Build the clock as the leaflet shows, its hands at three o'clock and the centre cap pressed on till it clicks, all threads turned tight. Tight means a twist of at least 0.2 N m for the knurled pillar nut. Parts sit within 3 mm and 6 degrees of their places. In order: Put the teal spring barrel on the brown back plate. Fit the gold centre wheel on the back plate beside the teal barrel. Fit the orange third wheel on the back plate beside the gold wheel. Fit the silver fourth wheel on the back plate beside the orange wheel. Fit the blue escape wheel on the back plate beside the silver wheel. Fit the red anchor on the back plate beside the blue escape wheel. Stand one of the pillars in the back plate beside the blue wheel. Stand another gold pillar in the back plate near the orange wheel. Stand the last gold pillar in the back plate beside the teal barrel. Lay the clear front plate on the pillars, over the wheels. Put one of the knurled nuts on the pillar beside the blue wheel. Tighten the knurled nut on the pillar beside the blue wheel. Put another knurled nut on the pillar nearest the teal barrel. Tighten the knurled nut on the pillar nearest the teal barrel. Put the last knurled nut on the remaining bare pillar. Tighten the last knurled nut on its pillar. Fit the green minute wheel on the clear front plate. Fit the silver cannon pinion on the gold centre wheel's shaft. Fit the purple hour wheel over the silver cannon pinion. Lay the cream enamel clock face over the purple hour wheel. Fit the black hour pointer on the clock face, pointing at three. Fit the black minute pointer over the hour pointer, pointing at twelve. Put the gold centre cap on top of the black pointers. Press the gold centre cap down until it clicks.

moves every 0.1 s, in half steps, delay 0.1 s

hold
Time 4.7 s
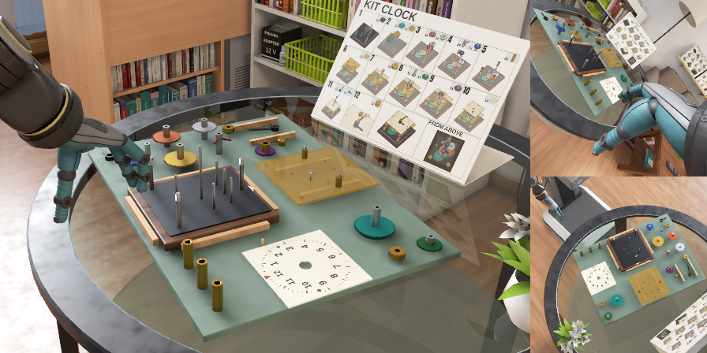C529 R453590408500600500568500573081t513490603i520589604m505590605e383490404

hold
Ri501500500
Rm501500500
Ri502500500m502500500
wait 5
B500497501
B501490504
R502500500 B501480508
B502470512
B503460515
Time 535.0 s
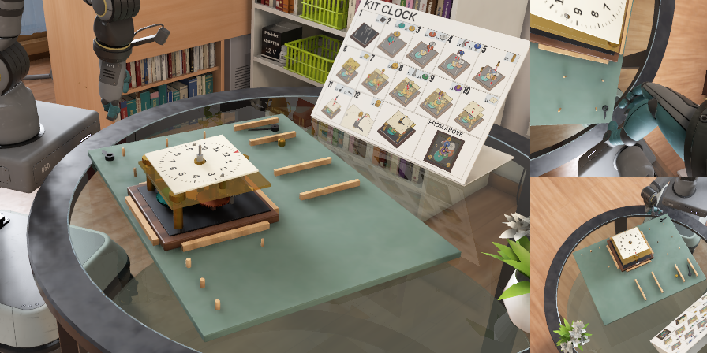C529 R436618538494573568495568427018t514518591i514561592m505537562e376555576

R579458463439390437500e455490510
R572450468437402448500e460490513
R562446473436416458500
R553446479442432467500
R544452483449446474500
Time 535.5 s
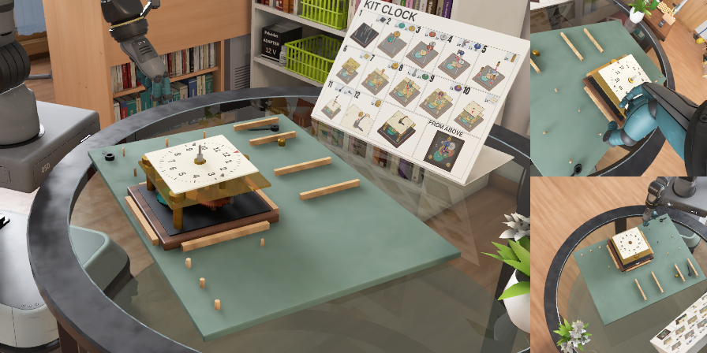C529 R451609530492597525572523434018t514518591i514561592m505537562e368554578

R533462489461462482500
R521474492472476488500
R512486496485488494500
hold
hold
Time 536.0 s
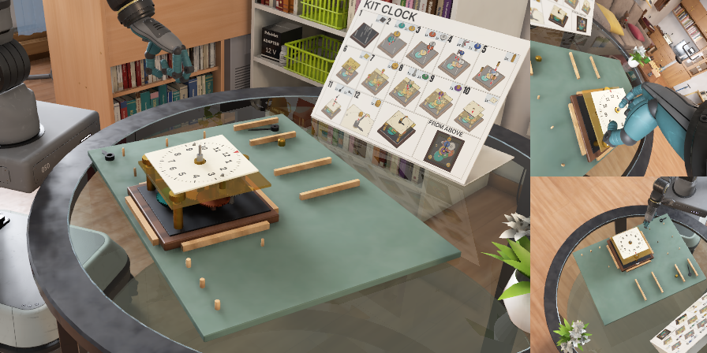C529 R456603528500600501586501450018t514518591i514561592m505537562e366553579

hold
R494506503500492500500
R489512506500482500500
R481522509500470500500
R476528512500462500500
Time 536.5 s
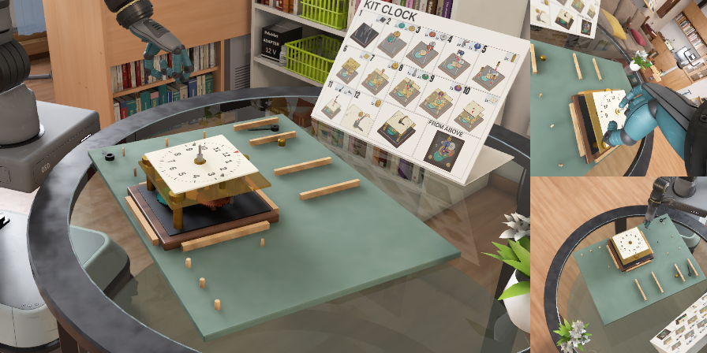C529 R456604528500600500589500455018t514518591i514561592m505537562e365553580

R472532515500456500500
R470532517500454500500
R470534517500454500500
R472534517500454500500
R472534517500452500500
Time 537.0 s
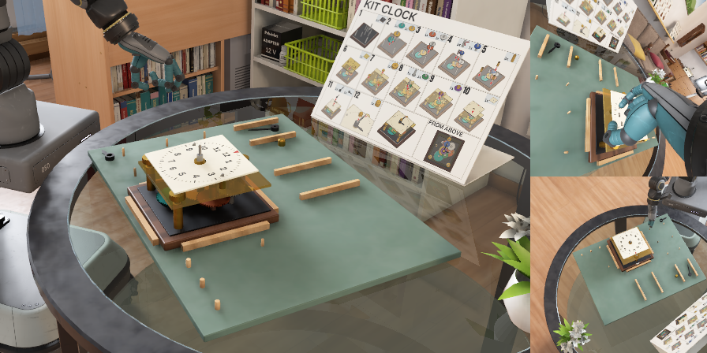C529 R449611532500600499599500488018t514518591i514561592m505537562e362553580

R472534517500452502500
R470534517500452502500
R470534517502454502500
R470534515502454500500
R470534515502454500500
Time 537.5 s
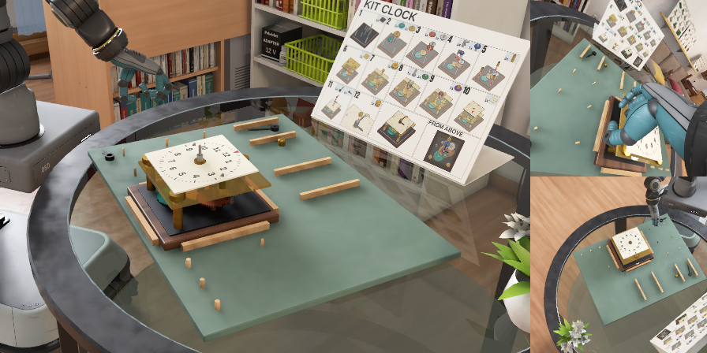C529 R444618535500600500598500519018t514518591i514561592m505537562e362553579

R472534517500452500500
R472534517500452500500
R472534517500452502500
R470534517500454502500
R470534517500454502500
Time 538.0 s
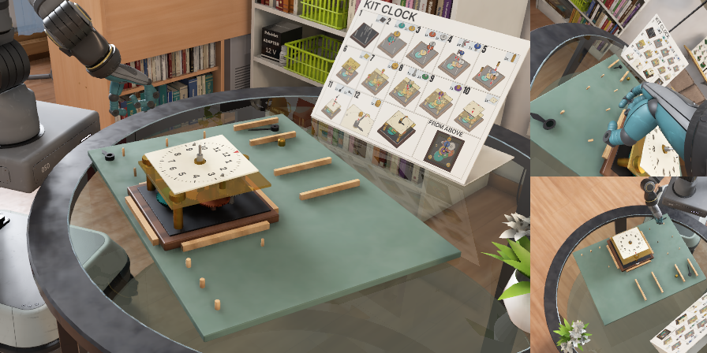C529 R437625539500600500586500552018t514518591i514561592m505537562e366553577

R470534517500454500500
R472534517500454500500
R472534517500454500500
R472534517500454500500
R470534517500452502500
